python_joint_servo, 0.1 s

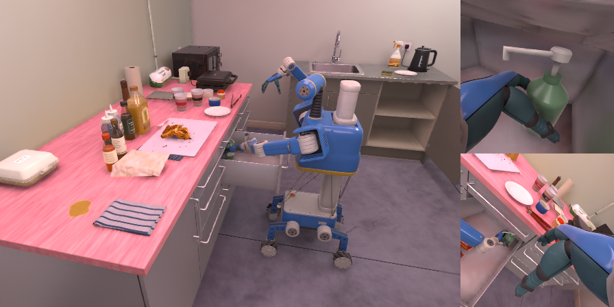R joints -31 102 86 119 109 -100 38, 340 -350 522, 0 0 -100, 100 0 0, 96, tips 15 -12 123, 21 106 124, 4 106 125. L joints 70 -11 -88 50 7 -65 165, 625 -261 63, 52 -60 -61, -75 -66 0, 96, tips 15 12 123, 21 -106 124, 4 -106 125. Torso joints 314. Base. Camera 214 1647 1136, 18 -85 -49, -98 -21 0
right.servo_j([-0.538, 1.777, 1.507, 2.072, 1.908, -1.746, 0.658])
right.gripper.move(0.096)
right.move_thumb(0.015, -0.012, 0.123)
right.move_index(0.021, 0.106, 0.124)
right.move_middle(0.004, 0.106, 0.125)
left.servo_j([1.228, -0.186, -1.533, 0.871, 0.124, -1.141, 2.874])
left.gripper.move(0.096)
left.move_thumb(0.015, 0.012, 0.123)
left.move_index(0.021, -0.106, 0.124)
left.move_middle(0.004, -0.106, 0.125)
torso.move(0.314)
base.move(0.000, 0.000, 0.000)

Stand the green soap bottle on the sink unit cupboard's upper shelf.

left.servo_j([1.228, -0.185, -1.533, 0.872, 0.124, -1.142, 2.874])
left.gripper.move(0.094)
left.move_thumb(0.015, 0.008, 0.124)
left.move_index(0.021, -0.101, 0.125)
left.move_middle(0.004, -0.101, 0.125)
